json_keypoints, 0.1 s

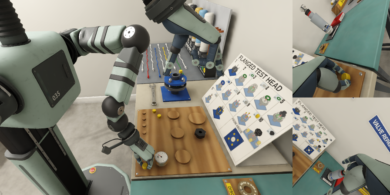R 509 -106 427, -1 0 -100, 100 1 -1, 61, tips 13 -11 103, 13 89 104, 5 37 62, -9 34 56. L 383 -64 18, 0 0 -100, -94 34 0, 6, tips 13 -26 105, 14 -53 106, 5 -37 55, -8 -34 50. Base. Camera 464 -390 573, -14 79 -59, 99 13 -6
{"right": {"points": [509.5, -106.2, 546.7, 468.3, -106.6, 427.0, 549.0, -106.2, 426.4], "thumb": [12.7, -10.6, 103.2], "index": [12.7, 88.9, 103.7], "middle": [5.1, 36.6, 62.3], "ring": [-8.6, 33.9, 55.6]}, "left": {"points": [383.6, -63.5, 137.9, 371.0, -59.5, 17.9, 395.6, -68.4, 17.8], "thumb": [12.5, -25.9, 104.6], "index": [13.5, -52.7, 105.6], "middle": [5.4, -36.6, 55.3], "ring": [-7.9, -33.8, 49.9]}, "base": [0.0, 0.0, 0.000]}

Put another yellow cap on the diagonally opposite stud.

{"right": {"points": [509.4, -106.0, 546.7, 468.2, -106.6, 427.1, 548.8, -106.2, 426.4], "thumb": [12.7, -10.6, 103.3], "index": [12.8, 88.0, 104.2], "middle": [5.0, 36.7, 62.3], "ring": [-8.3, 33.6, 55.9]}, "left": {"points": [383.7, -60.2, 158.2, 373.9, -57.3, 38.2, 392.8, -64.1, 38.2], "thumb": [14.5, -41.4, 99.7], "index": [15.5, -37.7, 100.6], "middle": [5.5, -36.6, 53.3], "ring": [-7.9, -34.8, 47.9]}}
